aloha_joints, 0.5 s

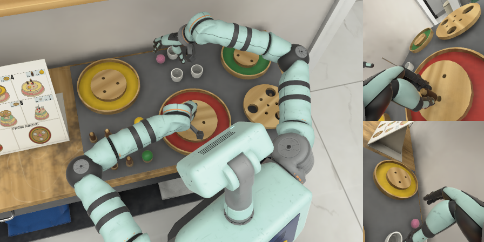R joints 86 71 -50 97 103 -82 46, 622 -223 174, 0 0 -100, 91 42 0, 81, tips 13 -10 103, 18 89 104, 3 90 105. L joints 102 24 -74 103 82 -73 66, 437 -158 78, 0 1 -100, -49 87 1, 11, tips 13 -26 105, 21 -50 107, 6 -50 105. Torso joints 136. Base. Camera 41 274 1226, 32 -32 -89, -64 -77 5
[1.781, 0.418, -1.292, 1.798, 1.435, -1.277, 1.151, 0.14, 0.013, -0.026, 0.105, 0.021, -0.050, 0.107, 0.006, -0.050, 0.105, 1.501, 1.245, -0.875, 1.701, 1.806, -1.423, 0.796, 1.00, 0.013, -0.010, 0.103, 0.018, 0.089, 0.104, 0.003, 0.090, 0.105, 0.136, 0.000, 0.000, 0.000]

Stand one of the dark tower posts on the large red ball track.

[1.777, 0.414, -1.292, 1.794, 1.437, -1.272, 1.149, 0.00, 0.014, -0.034, 0.103, 0.019, -0.043, 0.104, 0.006, -0.049, 0.105, 1.501, 1.245, -0.875, 1.701, 1.806, -1.423, 0.796, 1.00, 0.013, -0.010, 0.103, 0.018, 0.089, 0.104, 0.003, 0.090, 0.105, 0.136, 0.000, 0.000, 0.000]
